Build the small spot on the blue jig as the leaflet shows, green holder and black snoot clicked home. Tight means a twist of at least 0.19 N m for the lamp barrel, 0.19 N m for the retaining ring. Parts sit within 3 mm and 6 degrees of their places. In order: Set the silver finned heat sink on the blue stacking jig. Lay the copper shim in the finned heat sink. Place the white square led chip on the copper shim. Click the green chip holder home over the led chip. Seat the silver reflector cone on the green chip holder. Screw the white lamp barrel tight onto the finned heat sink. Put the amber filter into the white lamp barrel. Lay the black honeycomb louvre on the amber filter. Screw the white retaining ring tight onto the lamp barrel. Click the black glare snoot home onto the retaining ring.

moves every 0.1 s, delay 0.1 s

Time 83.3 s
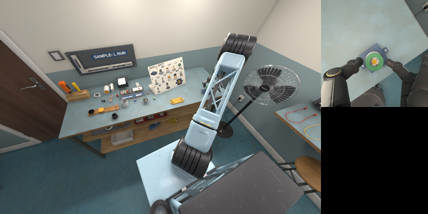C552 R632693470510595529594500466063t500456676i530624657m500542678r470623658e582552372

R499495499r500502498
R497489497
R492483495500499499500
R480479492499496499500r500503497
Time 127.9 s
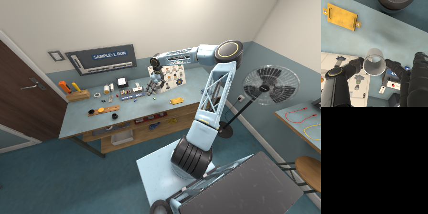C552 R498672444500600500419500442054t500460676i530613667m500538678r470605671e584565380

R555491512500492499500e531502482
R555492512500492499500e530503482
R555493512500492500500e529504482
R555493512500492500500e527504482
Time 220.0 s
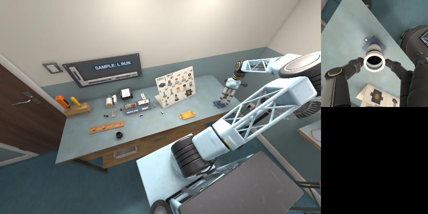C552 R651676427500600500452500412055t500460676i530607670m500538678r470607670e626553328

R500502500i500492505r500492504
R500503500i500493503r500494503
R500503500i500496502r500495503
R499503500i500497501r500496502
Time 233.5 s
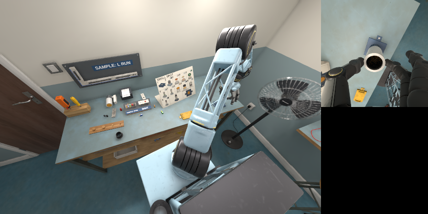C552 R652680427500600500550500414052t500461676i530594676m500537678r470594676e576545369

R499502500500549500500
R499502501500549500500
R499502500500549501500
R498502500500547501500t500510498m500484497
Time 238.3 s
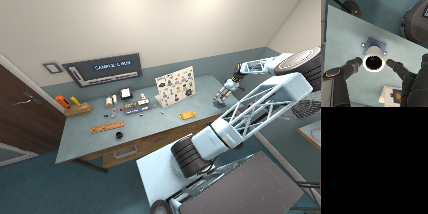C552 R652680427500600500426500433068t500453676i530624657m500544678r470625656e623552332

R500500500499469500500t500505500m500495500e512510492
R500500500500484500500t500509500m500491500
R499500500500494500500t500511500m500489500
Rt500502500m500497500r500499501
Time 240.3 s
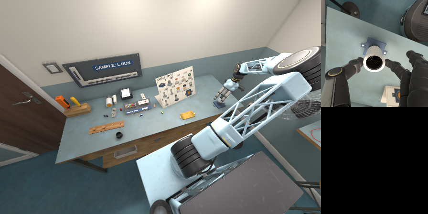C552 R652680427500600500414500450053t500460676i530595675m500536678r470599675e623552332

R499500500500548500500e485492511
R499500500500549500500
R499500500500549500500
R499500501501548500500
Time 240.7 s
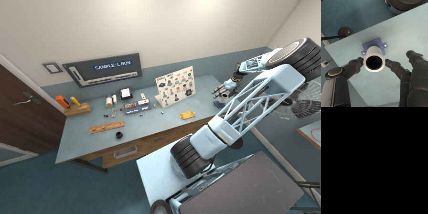C552 R652680427500600500402501518053t500460676i530595675m500537678r470599675e616547337

R499500501501548500500
R499501500500548501500
R499501500500548501500
R499501501500548500500e486496512
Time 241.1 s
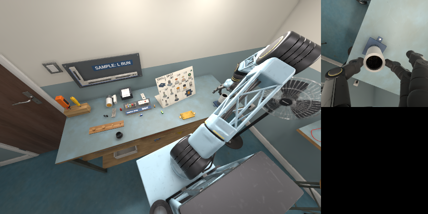C552 R652680427500600500438500578053t500460676i530595675m500537678r470599675e609544343

R499501501501549500500
R499501501501550500500
R499501500500550500500
R499501501500550500500
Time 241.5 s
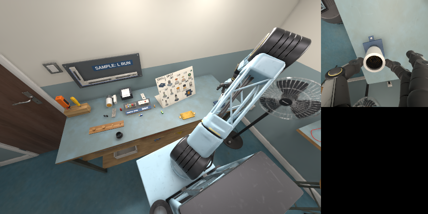C552 R652680428500600500505500600053t500460676i530595675m500537678r470599675e602543348

R499501501501551500500
R499501500501551500500
R499501500500551500500
R499501500500550501500
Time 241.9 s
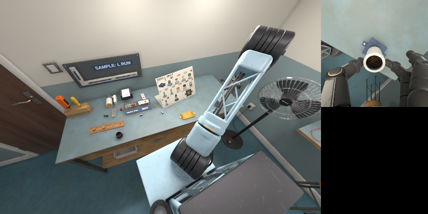C552 R652681427500600500572500569053t500460676i530595675m500537678r470599675e594542355

R499502500500550500500e486502512
R499502500500551500500
R499501500500551500500
R499502500500550501500
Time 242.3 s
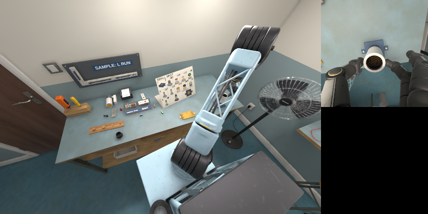C552 R652681427500600500600500502053t500460676i530595675m500537678r470599675e587542360

R498502500500549501500
R498501500500548500500
R498501501500548500500
R498501501501546500500
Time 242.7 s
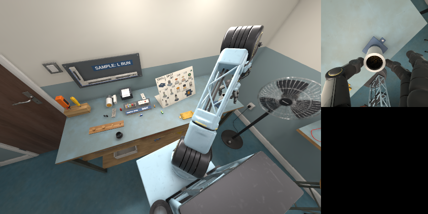C552 R652681427500600500576500435053t500460676i530595675m500537678r470599675e580544366

R499501501501531501500
R499501501500512501500
hold
hold
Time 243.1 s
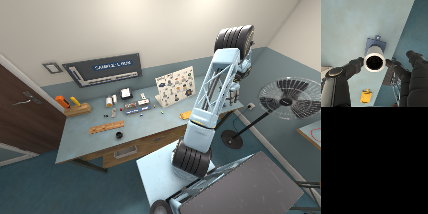C552 R652681427500600500548500412053t500461676i530595675m500537678r470599675e575545370

R499501500501507500500
R499502500501515500500t500518495i500502500m500470491r500502499
R498502500500519500500t500525493i500501500m500461487r500501499
R498502500500519501500m500461486
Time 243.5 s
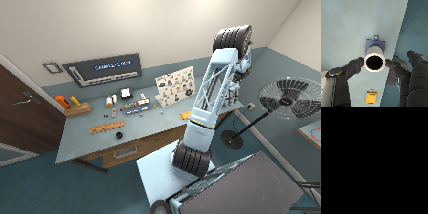C552 R652681427501600500535500406053t500461676i530597675m500537678r470599675e574546371

R498502500500518501500t500525493i500498501m500460486
R499502499500518500500r500498501
R499503499500519500500r500497501
R498503499500520500500
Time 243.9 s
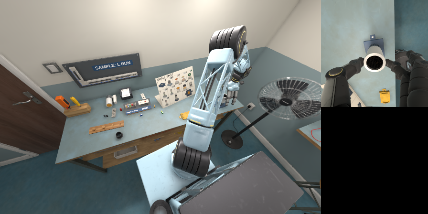C552 R652681427500600500508500400052t500462675i530595676m500537678r470599675e571547373

R499503499500523500500r500497501
R499503499500525501500
R499503499500522501500
R500503499500517500500
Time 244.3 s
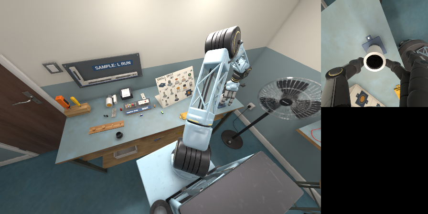C552 R652681427500600501475501403051t500461675i530595676m500536678r470595676e568549376

R499503499499510500500
hold
hold
R500503498
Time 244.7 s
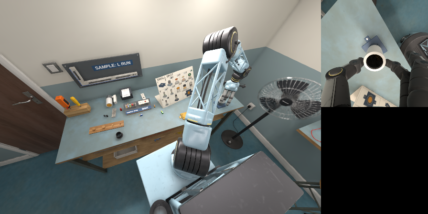C552 R651681427500600500465500406051t500461675i530595676m500536678r470595676e566550377

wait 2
Rt500513497m500480495
Rt500501500m500499500
Rt500499500m500501500
hold
Rt500500499
Rt500499500m500501500
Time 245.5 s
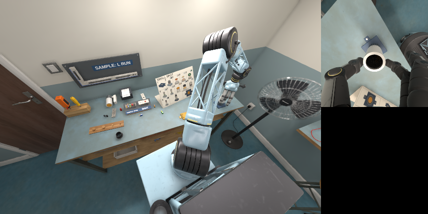C552 R651681427500600500464500407056t500459676i530595676m500538678r470595676e566550377

Rt500496500i500502499m500505500r500502499
Rt500494500i500515492m500507500r500515492
Rt500494500i500517491m500505500r500520489
Rt500497500i500516490r500519488
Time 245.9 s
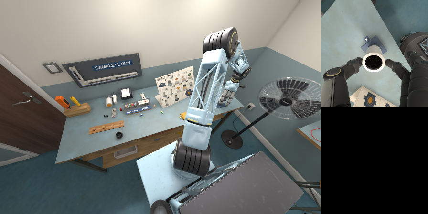C552 R651682427500600500464500407063t500455676i530599674m500542678r470600674e567550377

Ri500515489r500514490
Rt500501500i500513490r500510492
hold
Rr500503497
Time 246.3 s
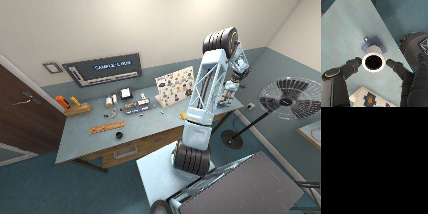C552 R651682427500600500464500407068t500453675i530620661m500544678r470621660e567550377

Ri500502498
R500498500i500501499r500502498
R500495500r500504496e502495496
R499490500501499500500e502492494
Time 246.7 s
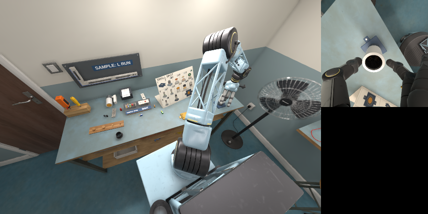C552 R651682427500600500464500407067t500453676i530624657m500544678r470622660e567550377

R499485500501496500500
R493484500501487501500t500501500m500499500r500502498
R485486498502476502500t500507500i500497502m500490499r500501499
R474492495503467503500t500501500i500500499m500499500r500503497
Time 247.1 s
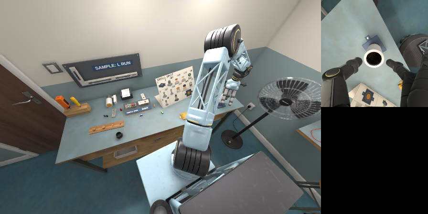C552 R650677427500600501472501404067t500453676i530625657m500544678r470622660e567546374

R463497493504461502500t500506499i500500501m500492499r500503497
R454501492503461502500t500499500i500502498m500504500r500505496
R450501491503464501500m500503501
R449501491502469500500m500505501
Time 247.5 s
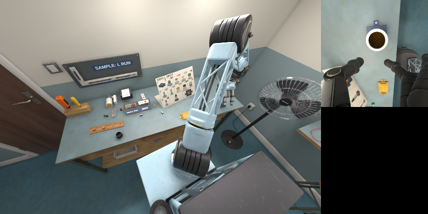C552 R636675424495600504524505403057t500457675i530624657m500538677r470621660e566536365

R448502491502474500500i500501500r500501499
R447502492501477500500m500501500
R448502491501478500500
R449502491501479500500e487485483
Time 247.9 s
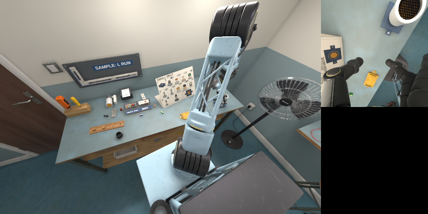C552 R614676420494600505561508421063t500456676i530626656m500542678r470625657e559527357

R450502491501480500500
R457502493501484500500
R468502495501489500500
R482501497500493500500
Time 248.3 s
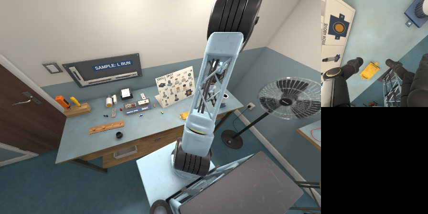C552 R593677417493600505581509442063t500456676i530625657m500542678r470625657e553521350

R493500499
hold
hold
hold
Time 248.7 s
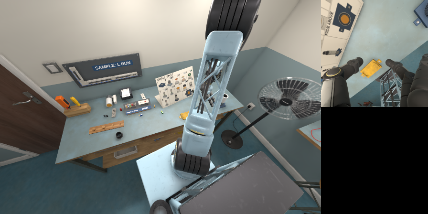C552 R588677416493600505585509447063t500456676i530625657m500542678r470625657e551520349

hold
hold
B493500500
B479500500
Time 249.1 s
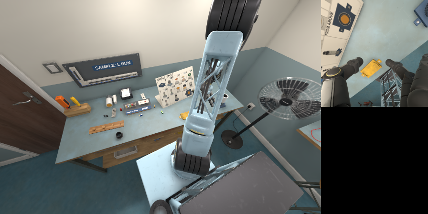C552 R589677416493600505584509447063t500456676i530625657m500542678r470625657e551520349

B464500500
B453500501
B445500501
B440500501
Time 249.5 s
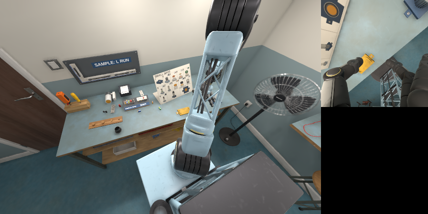C552 R589677416493600505584509447063t500456676i530625657m500542678r470625657e550520352

B439500500
B442500500
B449500500
B460500500
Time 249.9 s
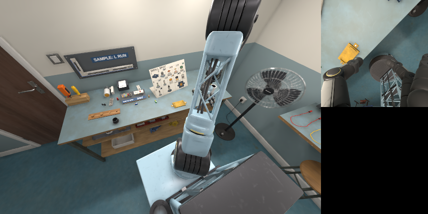C552 R588677416493600505584509447063t500456676i530625657m500542678r470625657e550520352

B474500500
hold
hold
hold
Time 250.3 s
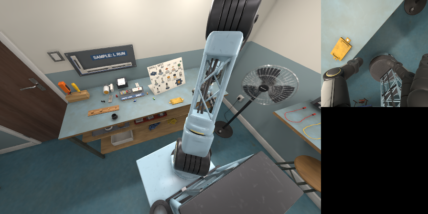C552 R588677416493600505584509447063t500456676i530625657m500542678r470625657e551520349

hold
hold
hold
hold
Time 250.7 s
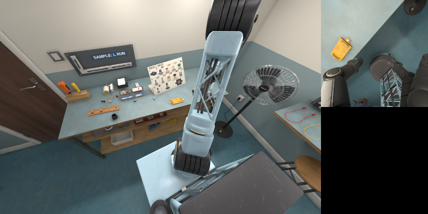C552 R589677416493600505584509447063t500456676i530625657m500542678r470625657e551520349

hold
R490500498500497500500
R477501496501493500500
R461502493501488499500
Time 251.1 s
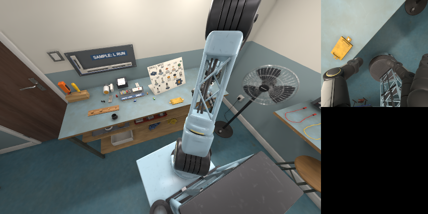C552 R586677416493600505586509450063t500456676i530625657m500542678r470625657e551520349

R450502491501484499500
R444503491501482499500
R444502490501482499500
R443503490501482499500
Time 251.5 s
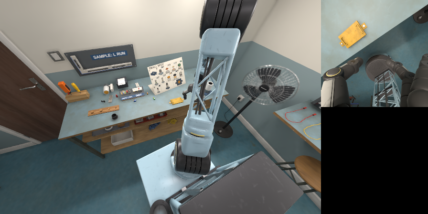C552 R565678412493600505595508471063t500456676i530625657m500543678r470625657e544517345

R443502491501483500500
R443503490501483500500
R444503490501483500500
R443503491502483500500
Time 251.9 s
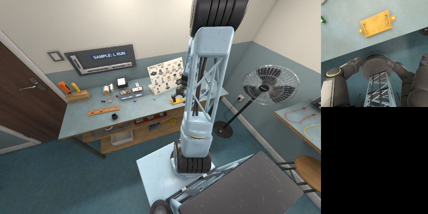C552 R541679408493600505600507497063t500456676i530625657m500543678r470625657e535514341

R443503490502483500500
R444503490502483500500e486498496
R444503490502483501500
R444503491502483501500
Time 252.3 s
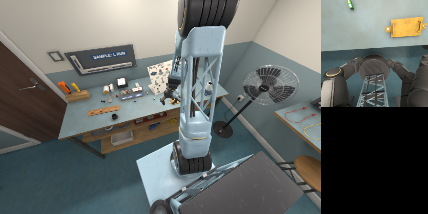C552 R517680404493600506597506522063t500456676i530625657m500543678r470625657e528513339

R443503490502483501500
R443503490502483501500
R444504490503483501500
R445504490503483501500
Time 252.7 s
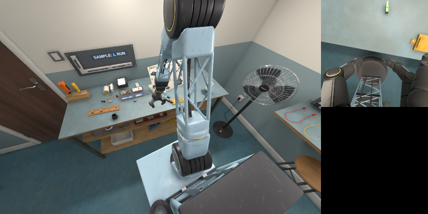C552 R493682400490599507589505546063t500456676i530625657m500542678r470625657e520513338

R444504490504482501500
R444503490504483501500
R444504490504484502500
R444504490504486503500
